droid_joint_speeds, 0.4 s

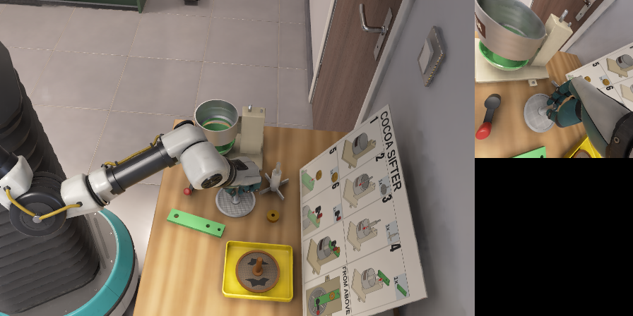R joints 18 28 88 37 -70 -17, 529 -380 56, 0 0 -100, 97 26 0, 4, tips 15 35 124, 24 55 125, 6 52 125, -10 40 65, -21 39 58. Torso joints 404. Base. Camera 244 -880 924, 30 53 -79, 90 -44 4

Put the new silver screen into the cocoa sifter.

[0.04, 0.08, 0.18, 0.04, -0.19, 0.12, 1.00, -0.001, 0.008, -0.003, -0.001, -0.012, -0.005, -0.001, -0.001, 0.000, 0.000, 0.000, -0.007, 0.001, -0.001, -0.006, 0.000, 0.000, 0.000, 0.000]
